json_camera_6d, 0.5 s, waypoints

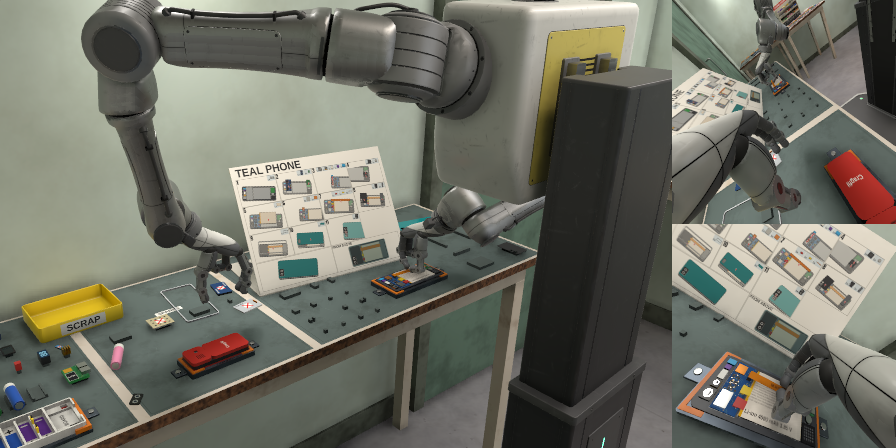R 179 109 1562, -14 94 32, -55 -34 76, 0, tips 18 39 123, 19 60 124, 7 48 73, -11 44 64. L -222 133 1276, -2 93 37, -77 22 -59, 63, tips 12 -11 134, 25 -91 135, 6 -90 135, -11 -43 72. Base. Camera 697, 2 -93 -37
{"right": {"position": [0.179, 0.109, 1.562], "rotation": [-0.822, 0.074, -0.565, -0.553, -0.340, 0.761], "gripper": 0.000, "thumb": [0.018, 0.039, 0.123], "index": [0.019, 0.060, 0.124], "middle": [0.007, 0.048, 0.073], "ring": [-0.011, 0.044, 0.064]}, "left": {"position": [-0.222, 0.133, 1.276], "rotation": [0.632, 0.294, -0.717, -0.775, 0.221, -0.593], "gripper": 0.063, "thumb": [0.012, -0.011, 0.134], "index": [0.025, -0.091, 0.135], "middle": [0.006, -0.090, 0.135], "ring": [-0.011, -0.043, 0.072]}, "base": [0.000, 0.000, 0.000]}

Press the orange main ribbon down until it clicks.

{"right": {"position": [0.178, 0.111, 1.563], "rotation": [-0.822, 0.074, -0.565, -0.554, -0.340, 0.760], "gripper": 0.000, "thumb": [0.018, 0.038, 0.123], "index": [0.019, 0.061, 0.124], "middle": [0.007, 0.048, 0.073], "ring": [-0.011, 0.045, 0.064]}, "left": {"position": [-0.222, 0.134, 1.276], "rotation": [0.632, 0.294, -0.717, -0.775, 0.223, -0.592], "gripper": 0.064, "thumb": [0.012, -0.011, 0.134], "index": [0.025, -0.091, 0.135], "middle": [0.006, -0.091, 0.135], "ring": [-0.011, -0.043, 0.072]}, "base": [0.000, 0.000, 0.000]}
